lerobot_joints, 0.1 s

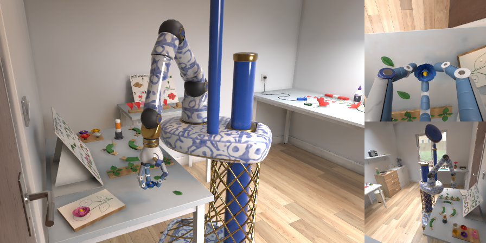R joints -84 40 -2 119 3 17 68, 115 410 69, 1 7 -100, 98 21 3, 41, tips 0 -28 147, 25 15 147, -25 14 147. Torso joints 593. Base. Camera -292 1222 595, 31 -90 -30, -95 -33 0
{"j1.pos": -83.9, "j2.pos": 39.8, "j3.pos": -1.6, "j4.pos": 119.0, "j5.pos": 2.9, "j6.pos": 16.9, "j7.pos": 67.9, "grip.pos": 29, "thumb_x.pos": 0.0, "thumb_y.pos": -28.2, "thumb_z.pos": 146.8, "index_x.pos": 25.1, "index_y.pos": 14.6, "index_z.pos": 146.6, "middle_x.pos": -25.0, "middle_y.pos": 14.1, "middle_z.pos": 146.5, "t1.pos": 593.3, "forward.pos": 0.0, "left.pos": 0.0, "turn_left.pos": 0.0}

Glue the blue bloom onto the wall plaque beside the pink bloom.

{"j1.pos": -80.3, "j2.pos": 40.0, "j3.pos": -1.3, "j4.pos": 119.6, "j5.pos": 3.4, "j6.pos": 8.4, "j7.pos": 66.7, "grip.pos": 28, "thumb_x.pos": 0.0, "thumb_y.pos": -27.6, "thumb_z.pos": 146.1, "index_x.pos": 24.1, "index_y.pos": 13.7, "index_z.pos": 146.3, "middle_x.pos": -24.1, "middle_y.pos": 13.4, "middle_z.pos": 146.1, "t1.pos": 593.3, "forward.pos": 0.0, "left.pos": -0.1, "turn_left.pos": 0.0}
